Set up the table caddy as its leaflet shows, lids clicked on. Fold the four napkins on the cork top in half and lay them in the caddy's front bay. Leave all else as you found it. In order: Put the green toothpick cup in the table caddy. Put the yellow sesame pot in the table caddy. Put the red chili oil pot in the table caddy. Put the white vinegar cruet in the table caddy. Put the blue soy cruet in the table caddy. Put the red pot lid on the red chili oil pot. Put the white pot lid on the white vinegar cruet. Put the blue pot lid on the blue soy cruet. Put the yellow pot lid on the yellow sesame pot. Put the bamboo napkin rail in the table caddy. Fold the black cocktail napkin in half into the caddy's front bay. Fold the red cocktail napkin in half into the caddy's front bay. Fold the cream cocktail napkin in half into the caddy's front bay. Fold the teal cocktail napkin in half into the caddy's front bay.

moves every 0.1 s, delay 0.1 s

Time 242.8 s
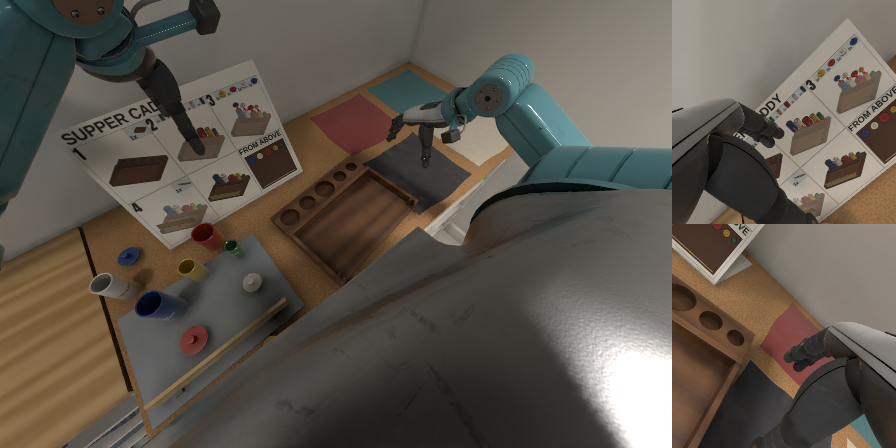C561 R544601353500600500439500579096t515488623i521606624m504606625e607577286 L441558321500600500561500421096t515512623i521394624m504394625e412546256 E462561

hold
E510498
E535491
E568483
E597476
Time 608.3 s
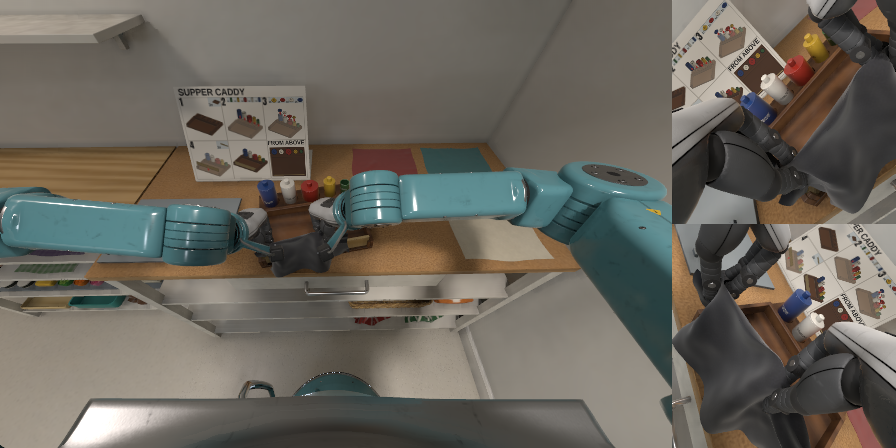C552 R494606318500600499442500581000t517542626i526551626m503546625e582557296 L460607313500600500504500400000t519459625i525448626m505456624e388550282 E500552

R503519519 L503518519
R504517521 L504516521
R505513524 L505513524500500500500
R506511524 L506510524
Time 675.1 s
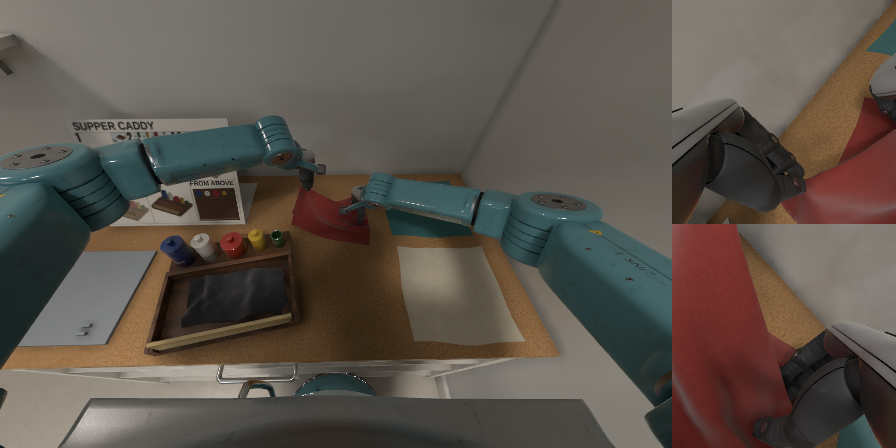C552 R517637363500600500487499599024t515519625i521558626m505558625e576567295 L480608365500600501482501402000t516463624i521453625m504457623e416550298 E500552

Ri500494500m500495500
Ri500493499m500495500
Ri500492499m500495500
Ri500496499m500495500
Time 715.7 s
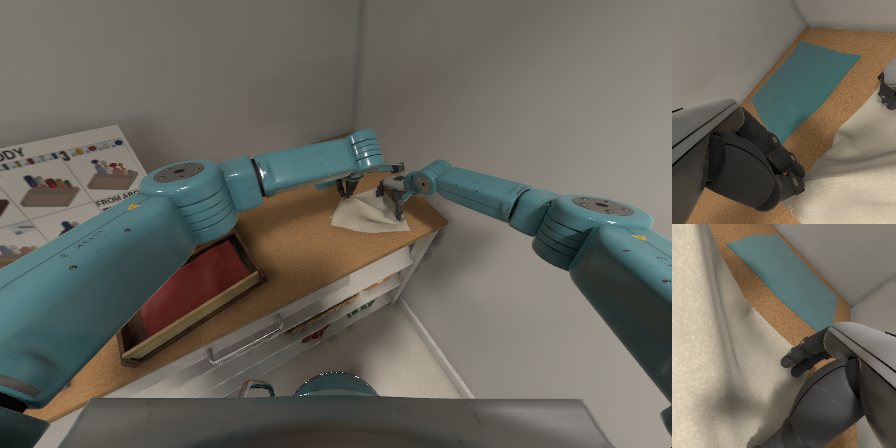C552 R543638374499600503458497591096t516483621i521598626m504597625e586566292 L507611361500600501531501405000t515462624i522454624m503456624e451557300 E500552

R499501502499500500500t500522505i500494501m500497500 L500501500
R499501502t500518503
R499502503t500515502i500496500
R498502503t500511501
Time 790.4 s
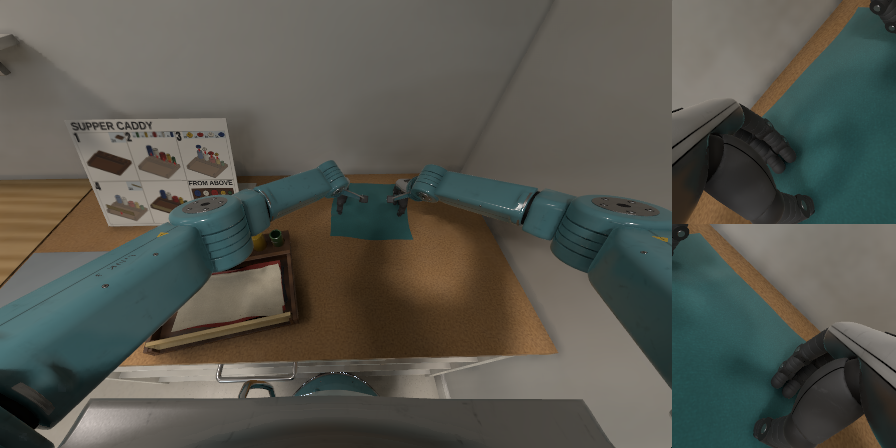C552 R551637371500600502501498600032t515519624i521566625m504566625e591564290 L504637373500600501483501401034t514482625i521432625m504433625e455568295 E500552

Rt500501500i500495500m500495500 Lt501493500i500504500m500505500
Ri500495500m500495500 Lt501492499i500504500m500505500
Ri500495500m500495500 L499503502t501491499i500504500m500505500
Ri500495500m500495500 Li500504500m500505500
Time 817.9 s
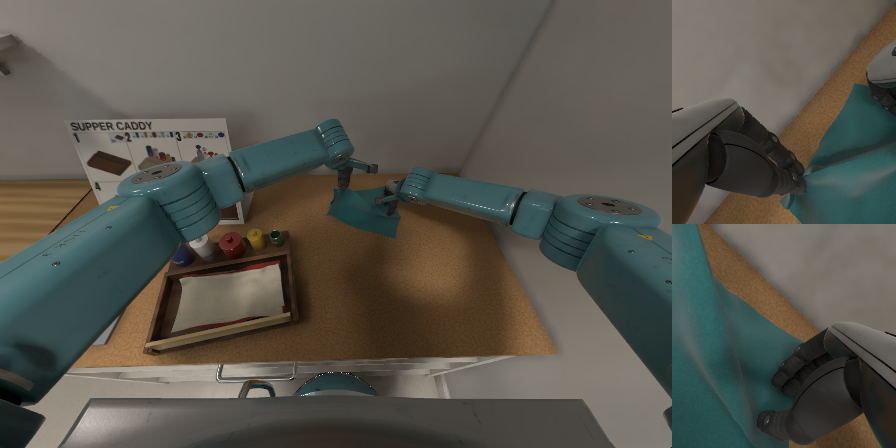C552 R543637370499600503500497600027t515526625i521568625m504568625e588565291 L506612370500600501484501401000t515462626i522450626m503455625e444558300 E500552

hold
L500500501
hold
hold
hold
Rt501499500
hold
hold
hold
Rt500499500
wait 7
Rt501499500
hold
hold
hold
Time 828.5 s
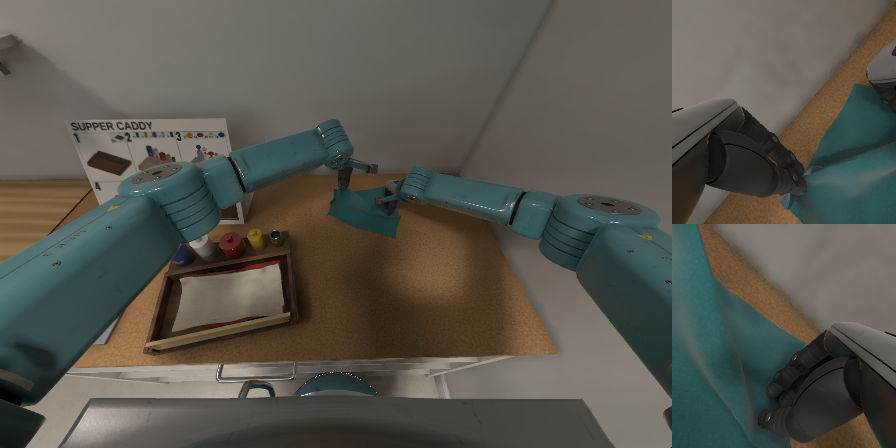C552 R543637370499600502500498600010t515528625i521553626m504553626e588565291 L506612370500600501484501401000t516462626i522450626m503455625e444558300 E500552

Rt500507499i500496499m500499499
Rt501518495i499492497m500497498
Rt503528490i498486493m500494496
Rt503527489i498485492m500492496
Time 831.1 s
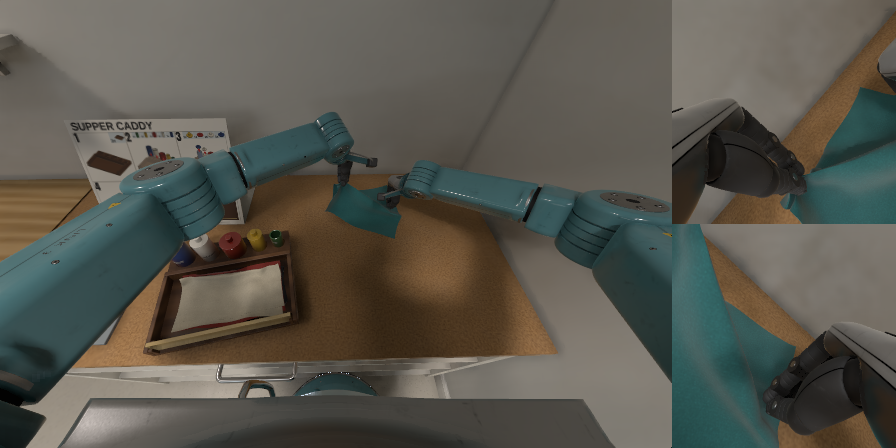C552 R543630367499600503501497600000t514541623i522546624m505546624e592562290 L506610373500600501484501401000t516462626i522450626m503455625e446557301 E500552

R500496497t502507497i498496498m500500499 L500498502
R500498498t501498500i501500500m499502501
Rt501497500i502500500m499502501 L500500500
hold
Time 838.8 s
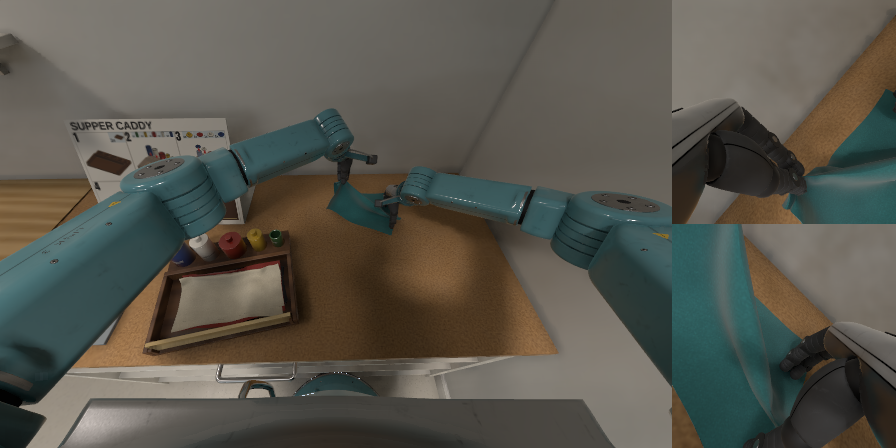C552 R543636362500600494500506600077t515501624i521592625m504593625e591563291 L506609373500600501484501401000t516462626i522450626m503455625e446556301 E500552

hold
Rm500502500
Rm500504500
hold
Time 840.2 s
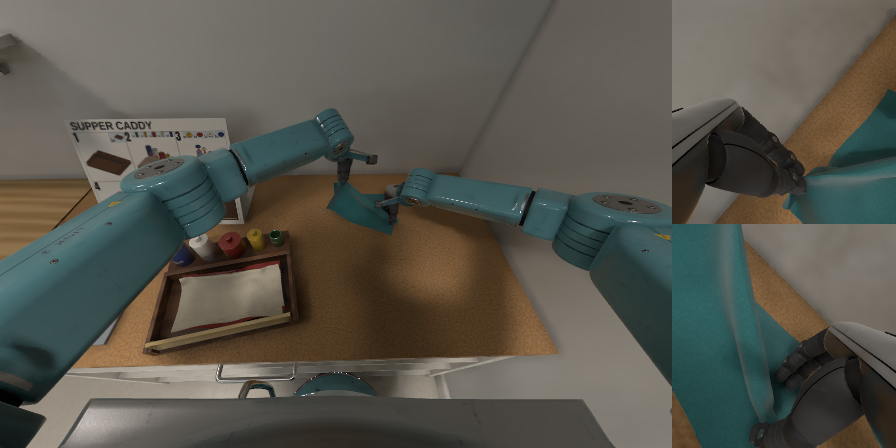C552 R543636363500600497500503600045t516515625i521574625m504575625e591563290 L506609373500600501484501401000t516462626i522450626m503455625e446556301 E500552

R500500501501500500500t499510500i500495500m500495500
R500501502501500500500t500500499i500499500m500499500
R500501503502500500500t501507498i500492499m500496499
R499500503t500503500i500498500m500498500
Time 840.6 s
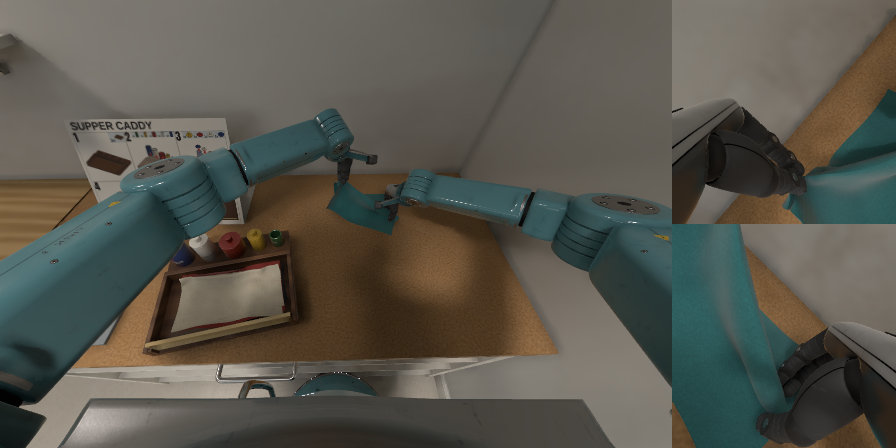C552 R543636364500600499500501600029t515524624i521567625m504568625e591564290 L506609373500600501484501401000t516462626i522450626m503455625e446556301 E500552

R500500503501500500500t500507499i500497499m500498499
R500500504t500498501i500503501m500501501
R500500504t500501500i500499500m500499500
R499500504501500500500t501507498i500495499m500497499e497497502
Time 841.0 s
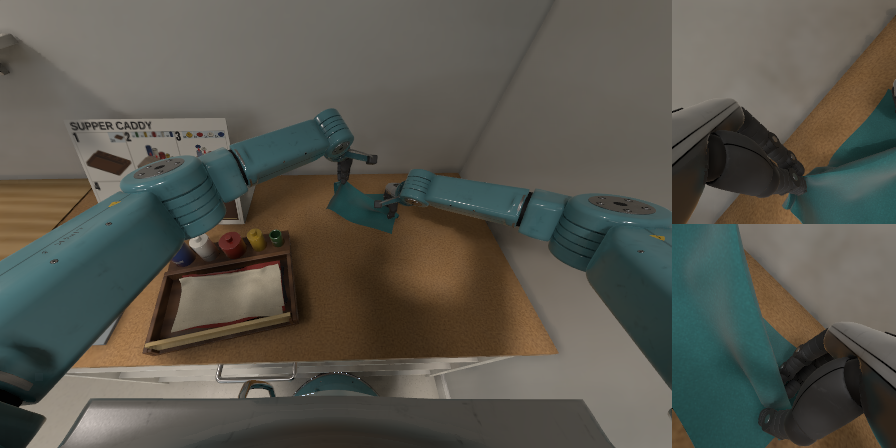C552 R542636365500600500500500600024t515527624i521565625m504566625e591564290 L506609373500600501484501401000t516462626i522450626m503455625e446556301 E500552

R499500504t500500501i500501500m499500500
R500500504t500498501
R500501504t499496501m500502501
R500500504501500500500
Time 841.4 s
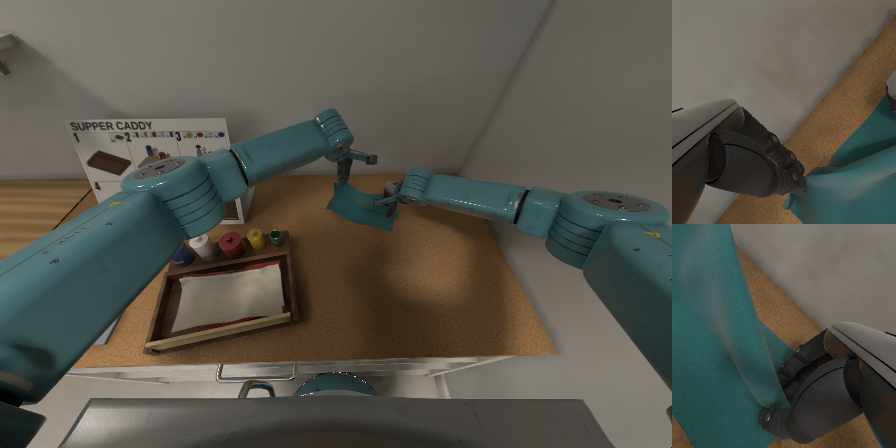C552 R542637367500600501501499600023t515528624i521565625m504566625e589563291 L506609373500600501484501401000t516462626i522450626m503455625e446556301 E500552

R500500503
hold
hold
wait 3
R500502499503500500500
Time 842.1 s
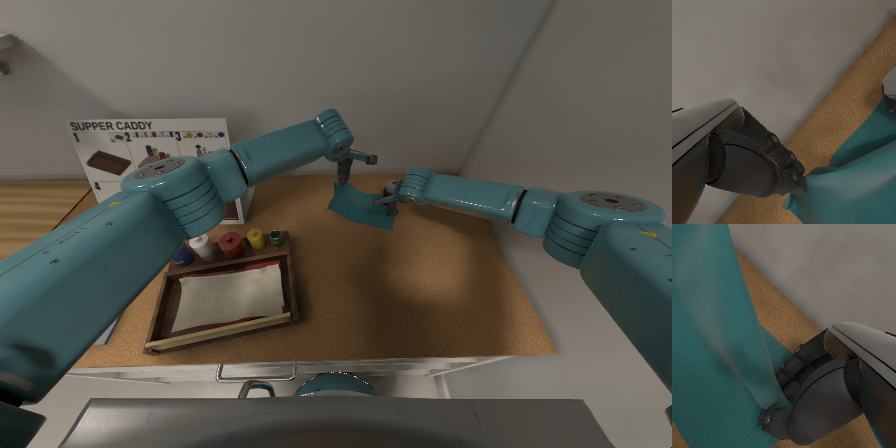C552 R542637368500600502501498600024t515527624i521566625m504566625e589564291 L506609373500600501484501401000t516462626i522450626m503455625e446556301 E500552

R500503498506500500500
R500503498505500500500
R500503499
hold
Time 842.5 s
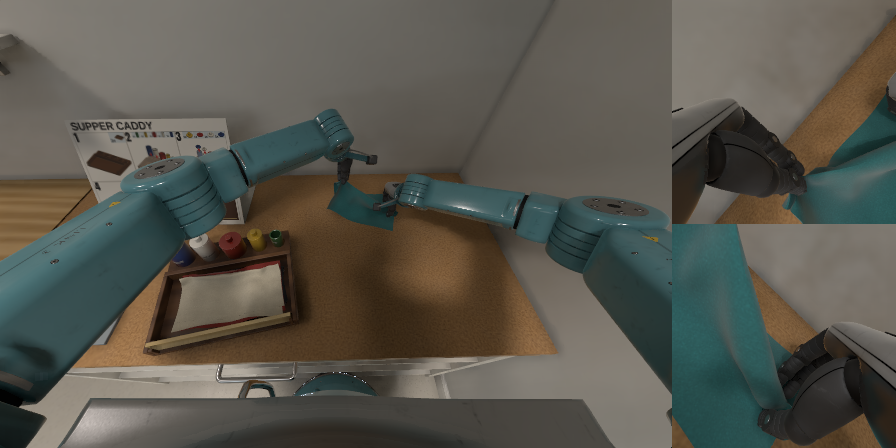C552 R542637368500600508500492600024t515528624i521566625m504566625e590565290 L506609374500600501484501401000t516462626i522450626m503455625e446556301 E500552

hold
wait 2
R501503499t500497501i500503500m500503500
R501503498t501490501i500508500m500508500
R500503497t501482500i500513500m500513500
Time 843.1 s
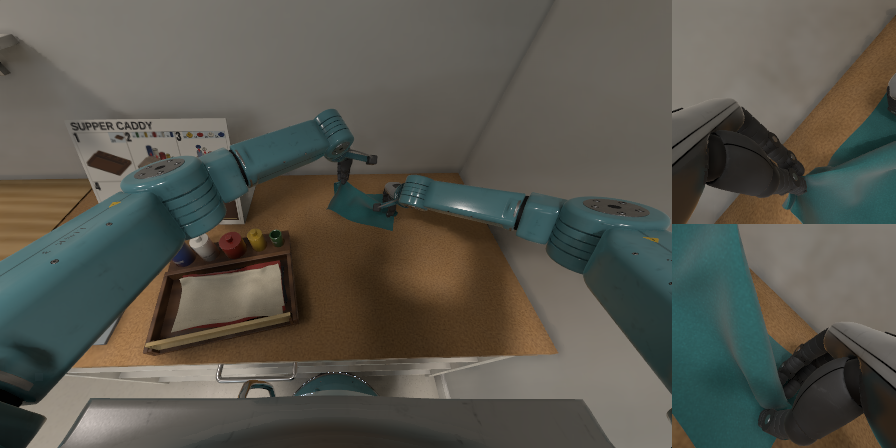C552 R542637368500600508500492600027t515527624i521569625m504569625e590565290 L506609373500600501484501401000t516462626i522450626m503455625e446556301 E500552

R500503496t500473500i500516500m500517500
R500503495499500500500t500471499i500514500m500514500
R501504495t500474498i500508500
R501504496t500480497
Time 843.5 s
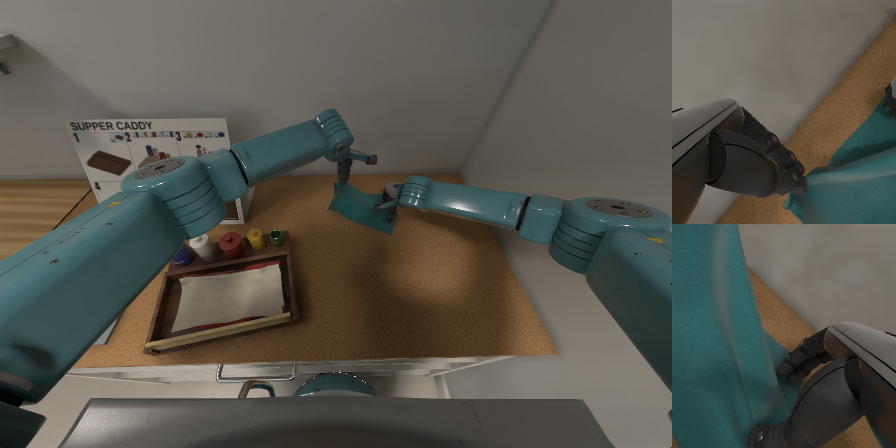C552 R542637367500600508500492600064t515507624i521586625m504586626e591565290 L506609373500600501484501401000t516462626i522450626m503455625e446556301 E500552

R500504496
R500503496
R500502496t500497500
R500502496t500501500
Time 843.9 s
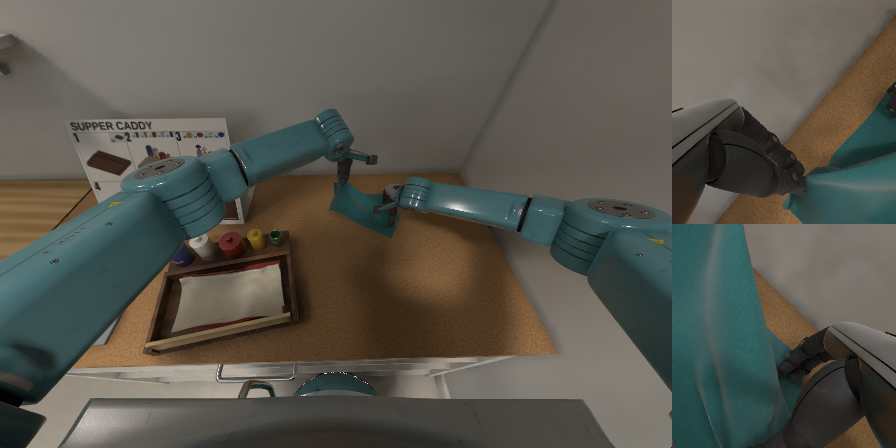C552 R542637365500600507500493600078t516494622i521587625m504587626e591565289 L506609373500600501484501401000t516462626i522450626m503455625e446556301 E500552

R500502496t500504501
R500502496499500500500t500505500
R500502497t500505500
Rt500505500
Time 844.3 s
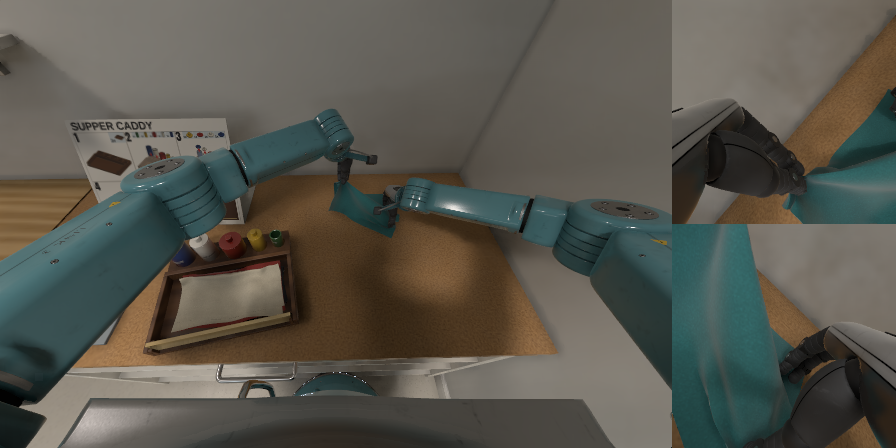C552 R542637364500600506500494600073t515499623i521587625m504587626e592565289 L506609374500600501484501401000t516462626i522450626m503455625e446556301 E500552

Rt500506500
Rt500507500
Rt500506500
Rt500505500
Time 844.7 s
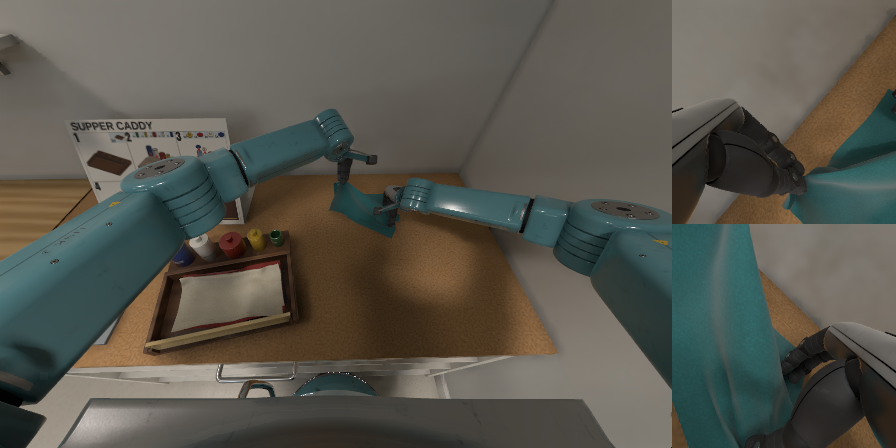C552 R542637364500600506500494600068t515504623i521587625m504587626e592565289 L506609374500600501484501401000t516462626i522450626m503455625e446556301 E500552

Rt500505500
hold
Rt499504500
hold
Rt499504501
R501501500499500500500
R501499500497500500500
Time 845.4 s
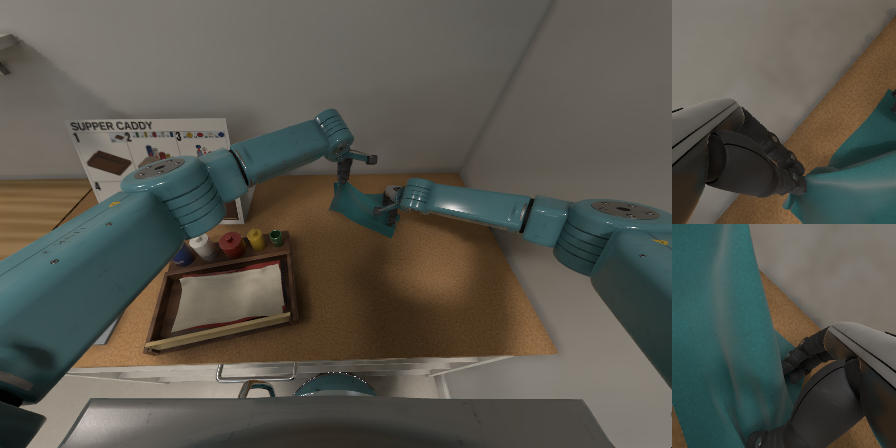C552 R542637364500600506500494600065t515507623i521587625m504587626e592565289 L506609374500600501484501401000t516462626i522450626m503455625e446556301 E500552

R501498499494500499500
R499496498491500500500t500499500
R500496498490500500500t500497500
R500496499491500500500t500496500
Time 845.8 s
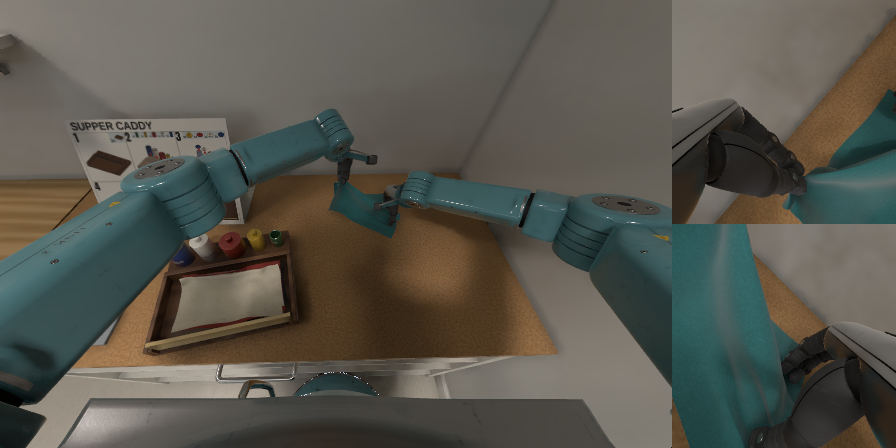C552 R542636363500600497501503600062t515510624i521587625m504587626e591563290 L506609373500600501484501401000t516462626i522450626m503455625e446556301 E500552

R500498499493500500500
R499499499495500500500
R499499499
Re500496502
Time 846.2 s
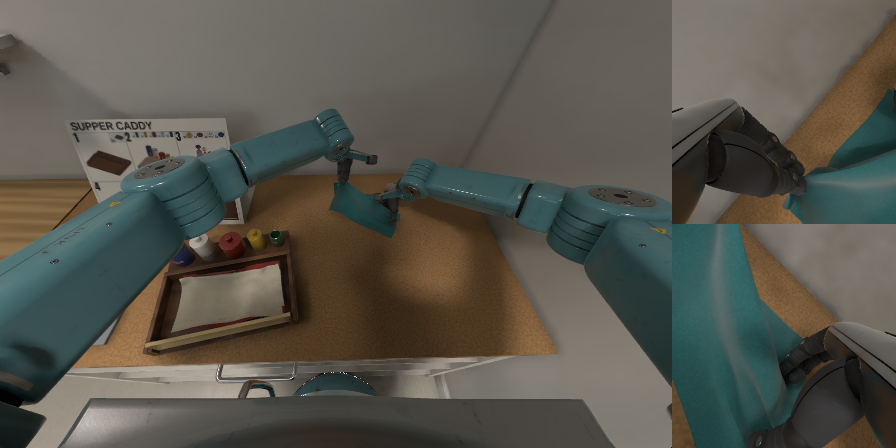C552 R542635362500599487500513599065t515507624i521587625m504587626e589562292 L506609373500600501484501401000t516462626i522450626m503455625e446556301 E500552

hold
hold
hold
hold
R500501500502500500500t501503500i500498500m500498500
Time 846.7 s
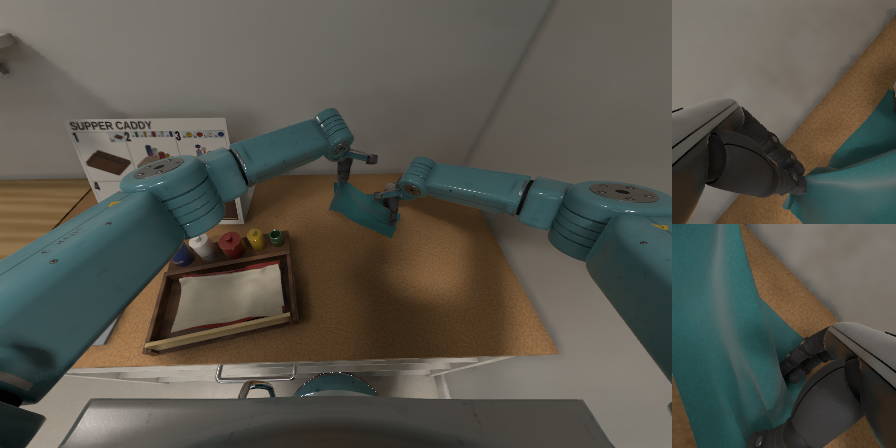C552 R542635361500599486501514599066t515507624i521587625m504587626e589560292 L506609373500600501484501401000t516462626i522450626m503455625e446556301 E500552

R500502500504500500500t501505500i500495500m500495500
R499502500505500500500
R499501500504500500500t500505500i500495500m500495500
R499501500502500500500t500504500i500495500m500495500
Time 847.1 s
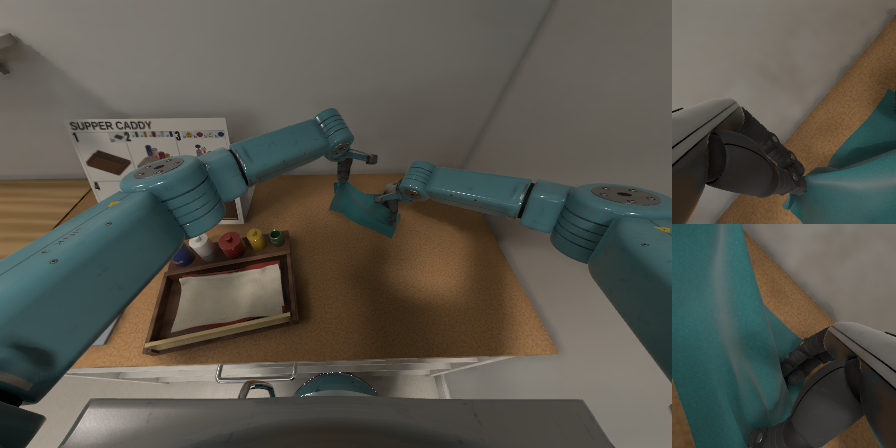C552 R542635362500600492501508600057t515511624i521582625m504583626e590561292 L506609373500600501484501401000t516462626i522450626m503455625e446556301 E500552

R500501500501500500500t500504500i500495500m500495500
Rt500504500i500495500m500495500
Rt500504500i500495500m500495500
Rt500504500i500495500m500494500
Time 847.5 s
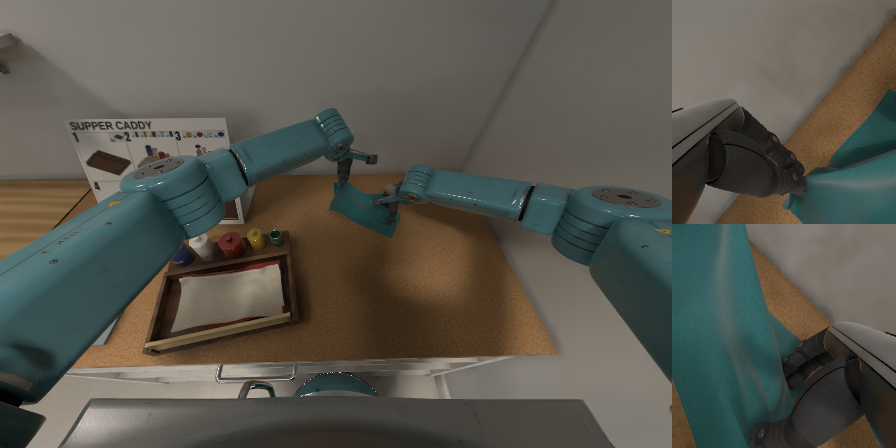C552 R542636362500600493501507600047t515515624i521577625m504578626e590562291 L506609373500600501484501401000t516462626i522450626m503455625e446556301 E500552

Rt500504500i500495500m500494500
Rt500504500i500495500m500494500
Rt500504500i500495500m500494500
Rt500504500i500495500m500494500
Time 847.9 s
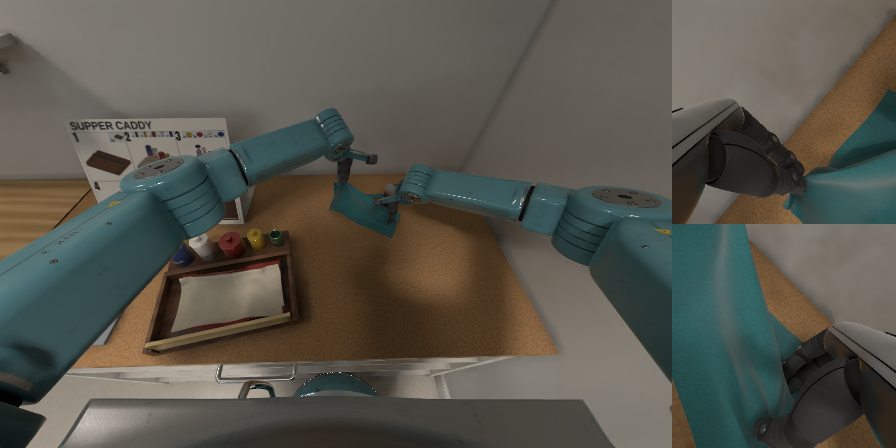C552 R542636362500600493501507600036t515520624i521571625m504570626e590562291 L506609373500600501484501401000t516462626i522450626m503455625e446556301 E500552

Rt500504500i500495500m500494500
Rt500504500i500495500m500494500
Rt500505500i500495500m500494500
Rt500505500i500495500m500494500
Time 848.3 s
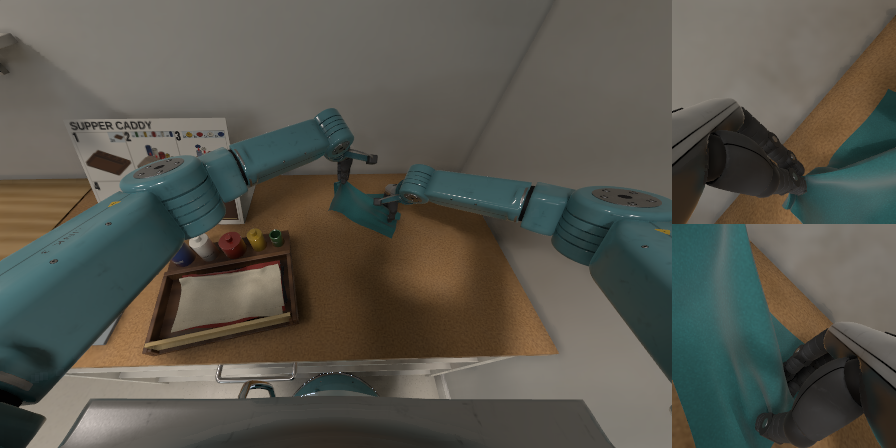C552 R542636362500600493501507600025t516524624i521565626m504563626e590562291 L506609373500600501484501401000t516462626i522450626m503455625e446556301 E500552

Rt500505500i500494500m500494500
Rt499505500i500494500m500494500
Rt499505500i500494500m500494500
Rt500505500i500494500m500494500
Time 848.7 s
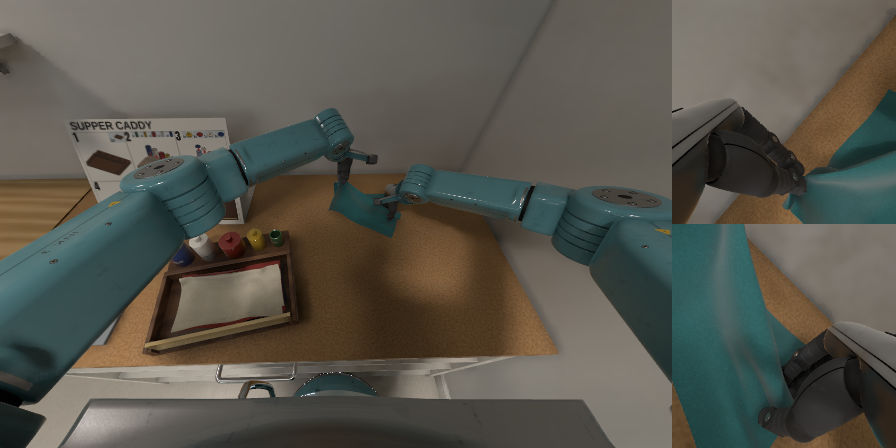C552 R542636362500600493501507600012t515530624i521558626m504556626e590562291 L506609373500600501484501401000t516462626i522450626m503455625e446556301 E500552

Rt500505500i500494500m500494500
Rt500505500i500493499m500494499
Rt500505500i500493498
Rt500506500
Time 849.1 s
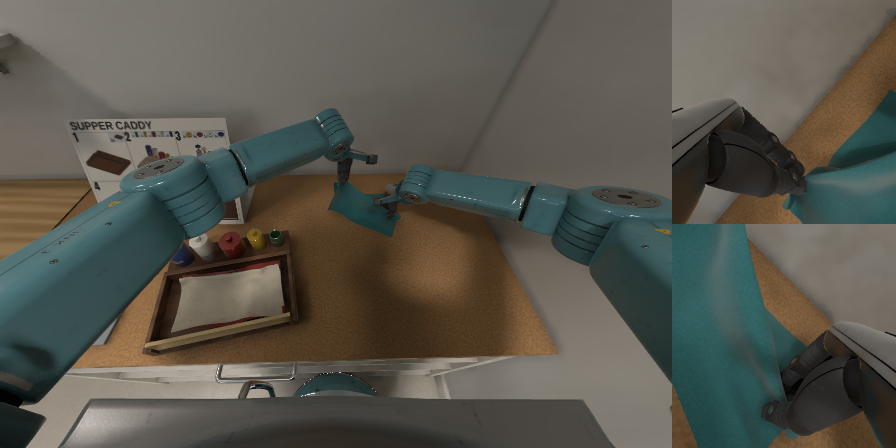C552 R542636362500600493501507600000t515535625i521552626m504549626e590562291 L506609373500600501484501401000t516462626i522450626m503455625e446556301 E500552

Rt500504499i500498499m500499499
Rt501513496i499492497m500495498
Rt502523491i498485494m501492496
Rt503529487i497480491m501489494
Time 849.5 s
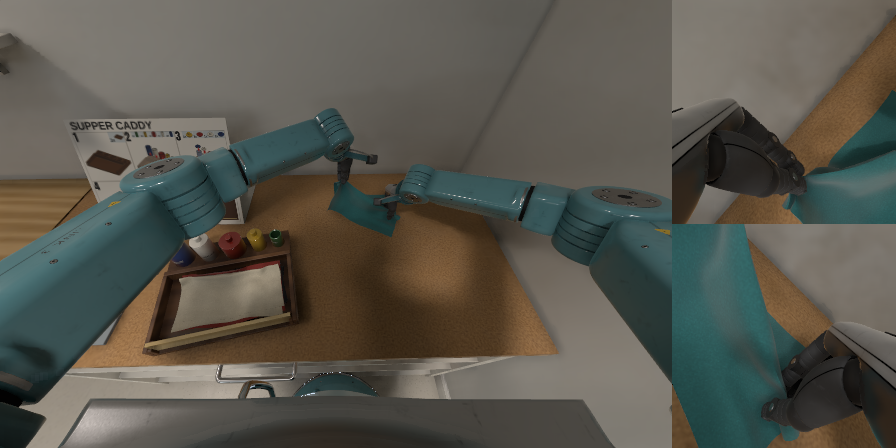C552 R542636362500600493501507600000t515536625i521550626m504548626e590562291 L506609373500600501484501401000t516462626i522450626m503455625e446556301 E500552

hold
hold
hold
R500497501 L499499500
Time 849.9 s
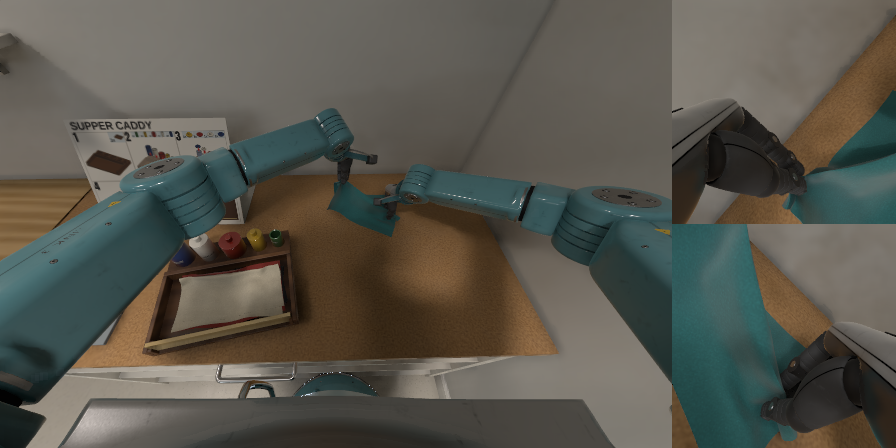C552 R542636362500600493501507600000t516536625i522548625m507547626e590562291 L506609373500600501484501401000t516462626i522450626m503455625e446556301 E500552

R500495502t502529488i496483492m498491495 L497499500
R499491502501499500500 L495498500
R499488502t502528488 L493497499
R499484504501499500500 L491495499
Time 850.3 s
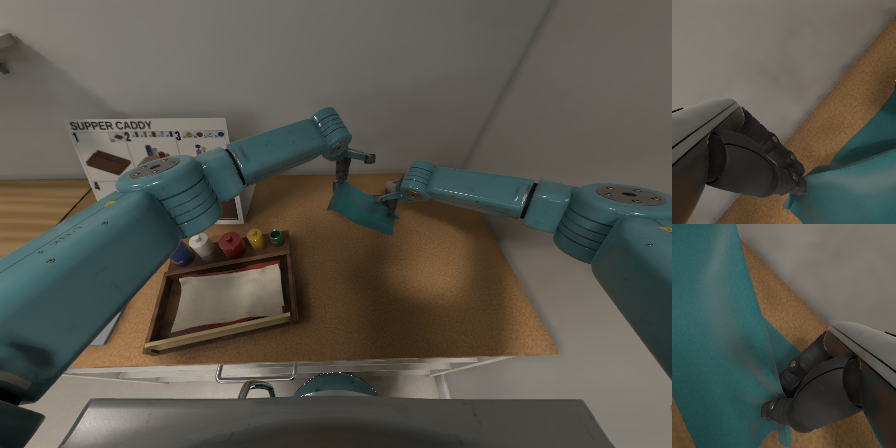C552 R542632363501600494500506600000t516536625i523548625m503546625e591560292 L504608373500600501484501401000t516462626i522450626m503455625e444556301 E500552

R498481505501499500500 L490494499
R497478506501498500500t502528489 L489493500
R497476506502498500500i496484492 L489491499
R496475506502498500500e500486503 L489490499
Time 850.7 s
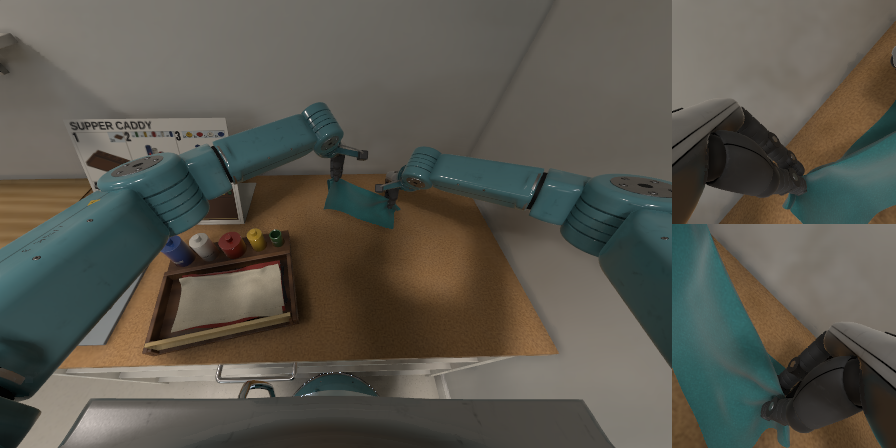C552 R541624365501600495498505600000t516536625i523548625m503546625e592557292 L500605373500600501484501401000t516462626i522450626m503455625e440555301 E500552

R495476506501498500500 L490490499
R494477507501497500500m502493496 L490489500
R494477507501497500500 L490489500499499500500
R494476507501497500500 L491489500
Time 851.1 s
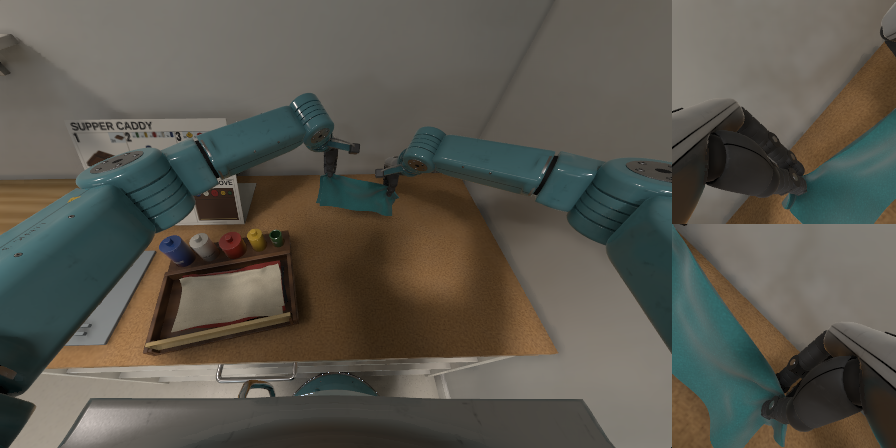C552 R539614368501600498494502600000t516537625i523549625m503546625e591552293 L495601373500600501484501401000t516462626i522450626m503455625e435554301 E500552

R494477506501498500500t502526489 L491489499
R494479506501498501500 L491490499
R495482505501498500500 L492491500
R496484505501498500500 L494492500
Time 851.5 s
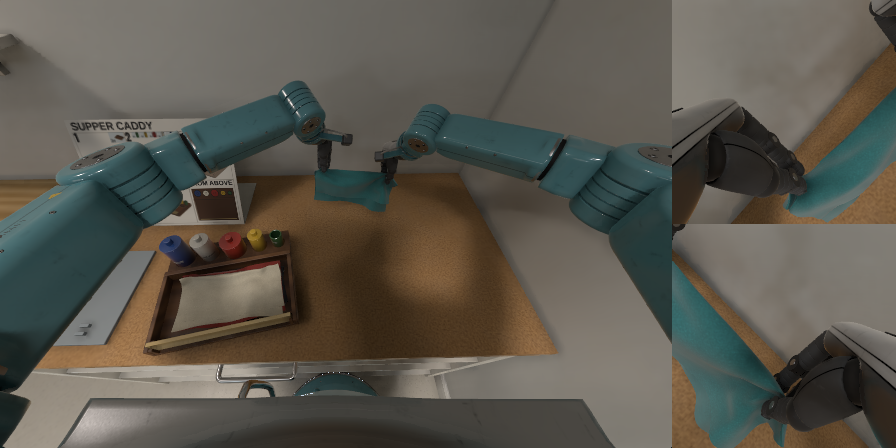C552 R536605371500600499491501600000t516537625i523549625m503545625e590549295 L492597373500600500485500401000t516462626i522450626m503455625e431552301 E500552

R497487504501498500500 L495494500500499501500
R498492502 L496496500
R499495501 L498498500500500500500
R499497501
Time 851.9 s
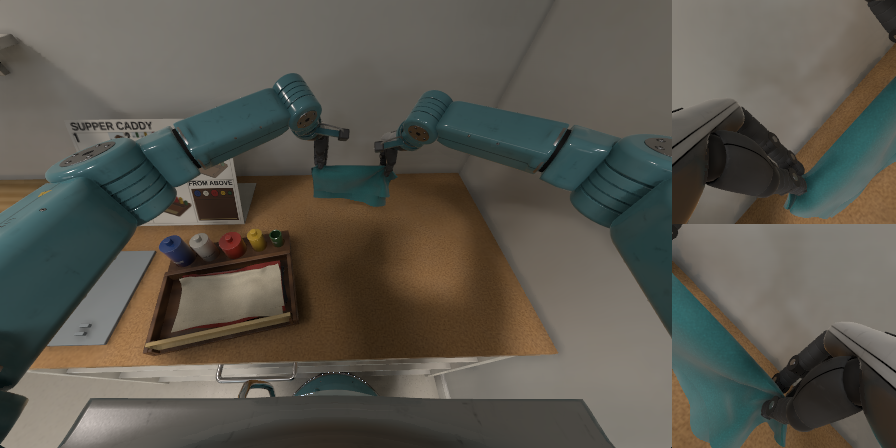C552 R535600372501600500488500599000t516537625i523549625m503545625e589546295 L490594373500600501486500401000t516462626i522450626m503455625e430551301 E500552

L500500500
hold
hold
hold
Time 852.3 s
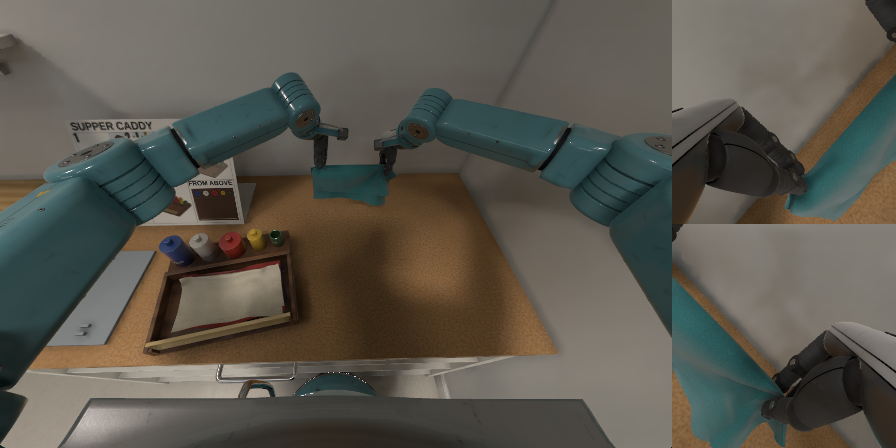C552 R535600372501600500488500599000t516537625i523549625m503545625e589546295 L490594373500600500486500401000t516462626i522450626m503455625e429551301 E500552

hold
hold
hold
hold
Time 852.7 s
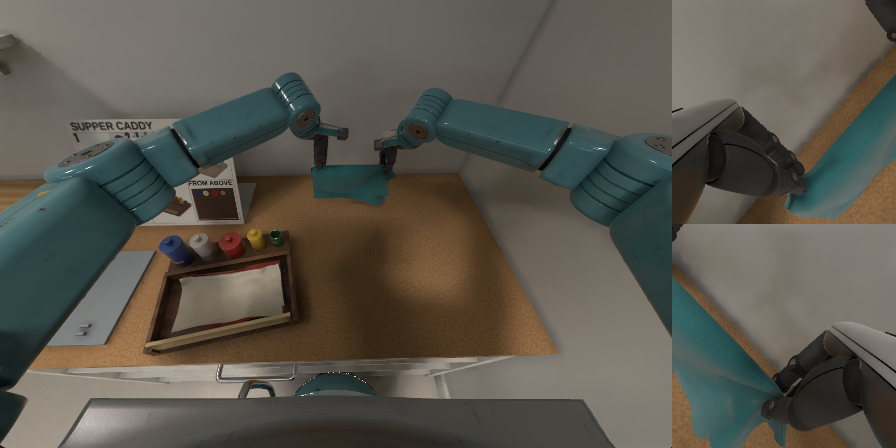C552 R535600372501600500488500599000t516537625i523549625m503545625e589546295 L490594373500600500486500401000t516462626i522450626m503455625e429551301 E500552

R499497500e500495500 L499497499e498495501
R498493501500499500500 L498493498500499500500
R496487501500498500500 L495487498
R494483501500498500500 L494483497500498500500
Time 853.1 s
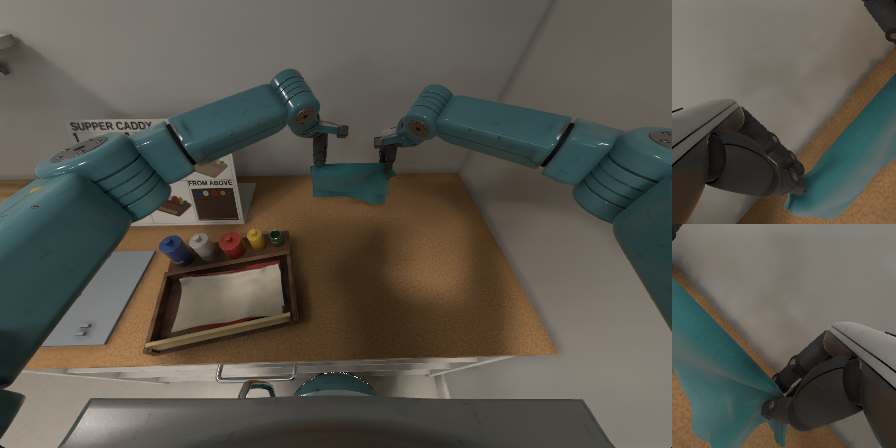C552 R534598372501600500487500599000t516537625i523549625m503545625e589544296 L489592372500600501486501401000t516462626i522450626m503455625e429549302 E500552

R492478502500498500500 L493478495500498500500
R492475502500497500500 L492474495500498500500
R491473502500497500500 L491473495500497500500
R491474502500497500500 L491475495
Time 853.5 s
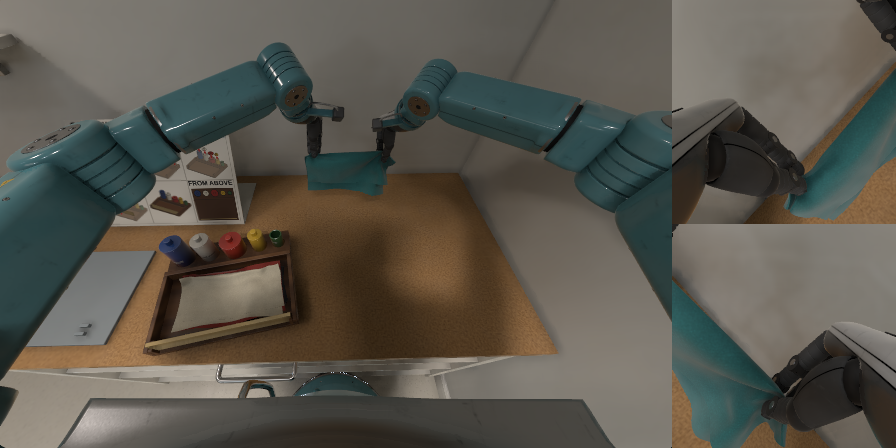C552 R530587373501600500483500599000t516537625i523549625m503545625e586540297 L485581370500600501490501401000t516462626i522450626m503455625e425544301 E500552

R493478502500497500500 L493478495499498500500
R494483502 L494482496
R496488501500499500500 L496487498500499500500
R498492501 L497493499
